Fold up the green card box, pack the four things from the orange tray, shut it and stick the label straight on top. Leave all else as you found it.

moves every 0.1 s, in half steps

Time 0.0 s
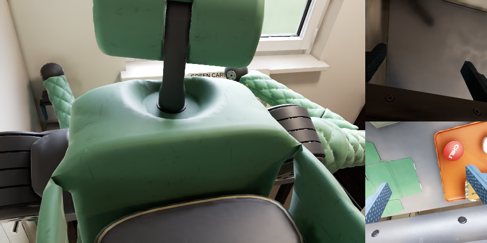C538 R565688502500600500597500526110e663653425 L386712514500600500597500526110e445703411

R499496496 L499498498
R499492498 L499494496
R499482498e494494506 L499484496e498482507
R499470498e493480504 L497470499e497466505
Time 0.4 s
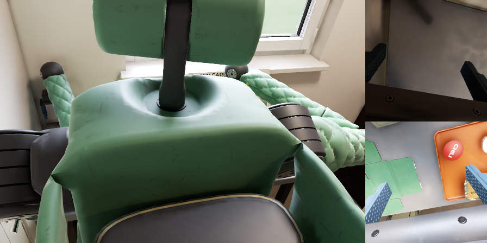C538 R565686502500600500597500526110e663652425 L386710514500600500597500526110e445702412

R499458496e493466504 L497458499e495454506
R499450496e492462507 L499450496e496452508
R497444497e492462509 L499446496e497452509
R497448499e492464509 L499450498e497452509
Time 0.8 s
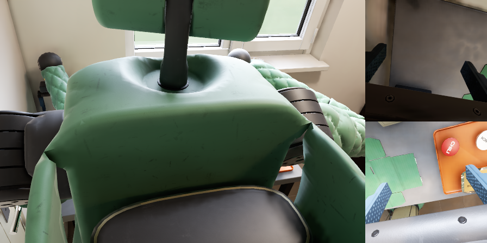C538 R565677501500600500597500526110e663643425 L386701513500600500597500526110e445693412

R499454498e492466507 L499454498e496452508
R499458498e493468504 L499458498e498454507
R499454496e493466504 L497456499e498452507
R499456496e493466504 L497458497e498454507
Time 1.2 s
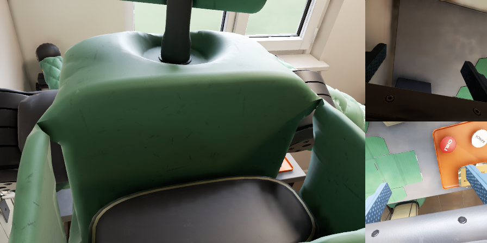C538 R565666502500600500597500526110e663634425 L386691514500600500597500526110e445684412

R499458496e494466506 L499458496e498454507
R499458498e494466506 L499458498e498454507
R499458498e492468507 L499458498e496454508
R499458496e491468505 L499458496e495454506
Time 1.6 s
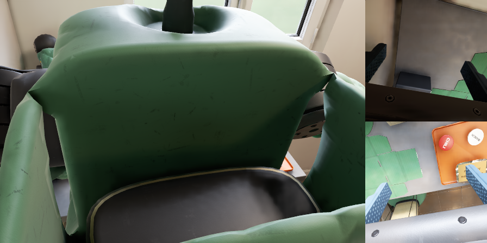C538 R565658502500600500597500526110e663625425 L386682514500600500597500526110e445675412

R497456497e491466505 L499456496e496452508
R497458497e491466505 L497458497e498452507
R499466496e492470502 L497468499e499456504
R499480496e493484504 L499482498e497470505
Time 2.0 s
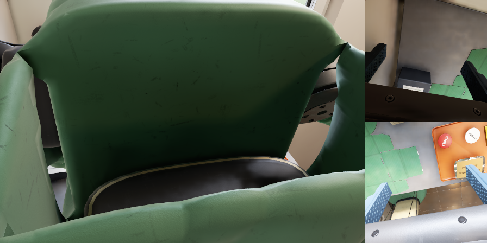C538 R565650501500600500597500526110e663617425 L386675514500600500597500526110e445666412

R499492498
hold
hold
hold
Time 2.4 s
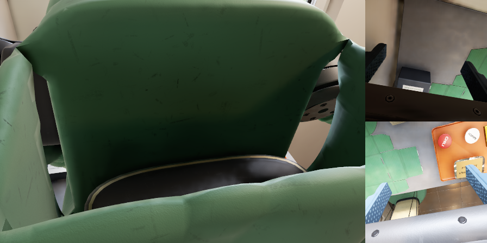C538 R565650502500600500597500526110e663616425 L386675514500600500597500526110e445665411

hold
B499499501
B495494503
B490488506
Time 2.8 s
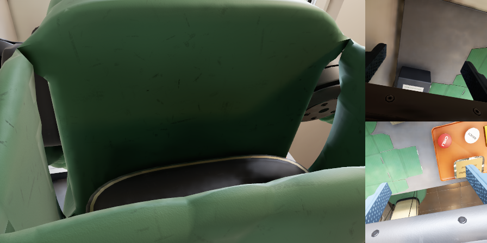C538 R565650501500600500597500526110e664615425 L387675512500600500597500526110e446665411

B485482509
B481477511
B477471514
B473466517
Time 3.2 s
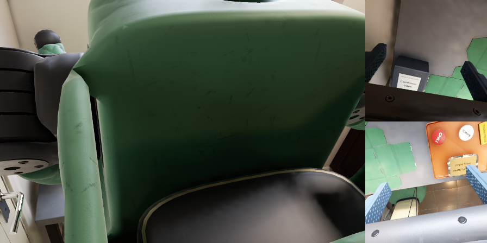C538 R571650498500600500596500529110e673615424 L392674503500600500596500529110e455665403

B469460519
B466458520
B463454522
B462452523
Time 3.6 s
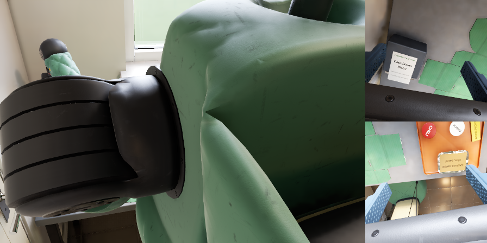C538 R582650493500600500594500535110e687615426 L403675487500600500594500535110e472665391

B462451523
B461450524
B462452523
L495502497 B461452524
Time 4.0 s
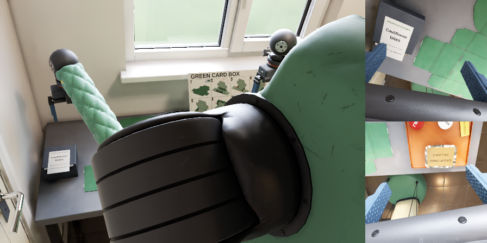C538 R596650487500600500591500542110e704616429 L419675467500600500591500542110e492665378

B464455522
B466457521
B469461519
B472465517
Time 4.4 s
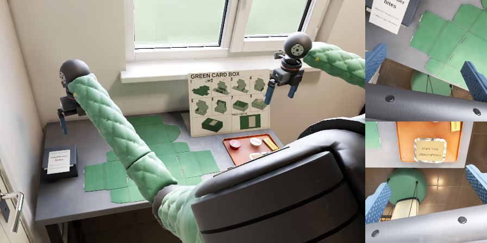C538 R606650483500600500588500547110e719616432 L430675453500600500588500547110e511665368

B476471514
B480476511
B486482509
B490487506
